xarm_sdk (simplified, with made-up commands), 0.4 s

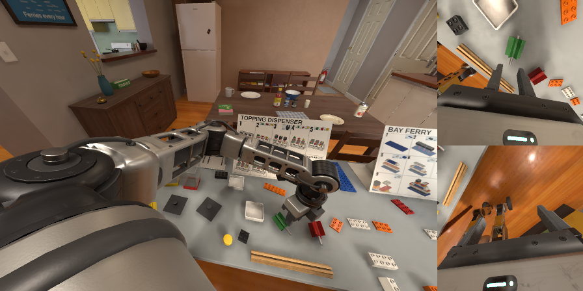R 271 -260 260, 0 0 -100, 0 -100 0, 110. L 431 50 104, 0 0 -100, 94 -34 0, 32. Base. Head 45 38. Camera 101 61 579, 56 56 -61, 71 -71 0
right.set_servo_cartesian([271.1, -259.7, 260.1, 180.0, 0.0, 0.0])
right.set_gripper_position(850)
left.set_servo_cartesian([430.6, 49.9, 104.5, -179.8, -0.2, 70.0])
left.set_gripper_position(245)
base.move(0.0, 0.0, 0.0)
head.move(45.0, 37.9)

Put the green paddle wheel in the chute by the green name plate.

right.set_servo_cartesian([270.9, -259.4, 260.2, 180.0, 0.0, 0.0])
left.set_servo_cartesian([432.5, 34.5, 79.9, -180.2, 0.0, 68.5])
